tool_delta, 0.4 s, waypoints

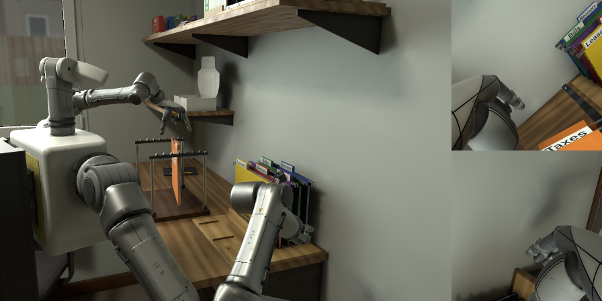R 204 405 1003, 31 17 94, 61 71 -33, 104, tips 9 -10 133, 25 112 135, 7 113 135, -11 113 131. L -200 265 1555, 5 99 14, -93 10 -34, 72, tips 9 10 133, 17 -109 135, 7 -47 81, -11 -43 71. Base. Camera 619, 0 22 98, 100 -2 0

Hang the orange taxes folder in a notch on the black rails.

R500500500i500500500r500500500 L508503498508497549498t500498501i499500500m500500500r500500499 B500500500
